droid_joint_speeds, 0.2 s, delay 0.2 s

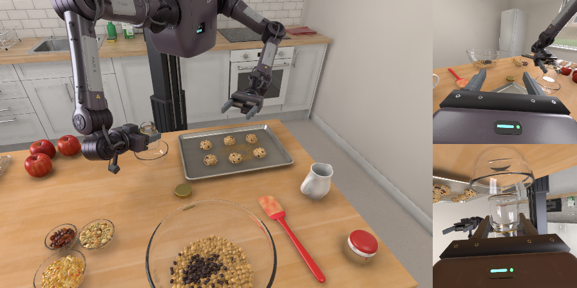R joints -24 109 -50 86 3 90 -161, 207 -453 119, -11 93 -35, -99 -11 2, 61. L joints 65 13 -110 84 22 16 -112, 431 -255 172, 6 -100 0, -100 -6 0, 82. Torso joints 854. Camera 770 -935 597, -42 69 -59, 85 53 0

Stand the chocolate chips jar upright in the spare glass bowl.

[0.01, 0.00, -0.01, 0.01, 0.00, 0.00, 0.00, 0.53, 0.00, 0.00, 0.00, 0.00, 0.00, 0.00, 0.00, 0.25, 0.000]
